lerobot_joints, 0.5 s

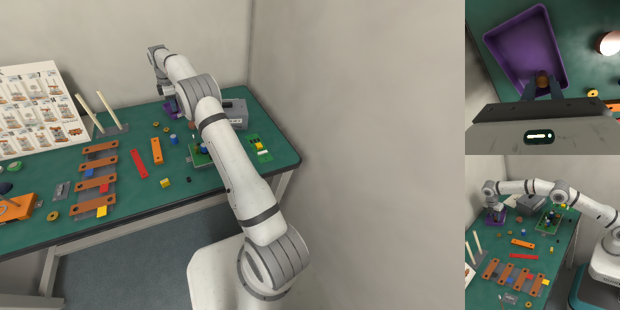R joints -11 56 45 0 79 -79, 772 133 35, 1 0 -100, -100 0 -1, 26. Torso joints 348. Camera -4 124 555, 60 -22 -77, -34 -94 0
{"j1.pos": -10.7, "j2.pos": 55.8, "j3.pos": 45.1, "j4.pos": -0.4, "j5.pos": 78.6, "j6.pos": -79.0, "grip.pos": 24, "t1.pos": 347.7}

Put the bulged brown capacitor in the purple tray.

{"j1.pos": -10.7, "j2.pos": 55.9, "j3.pos": 45.2, "j4.pos": -0.4, "j5.pos": 78.5, "j6.pos": -79.1, "grip.pos": 33, "t1.pos": 347.6}
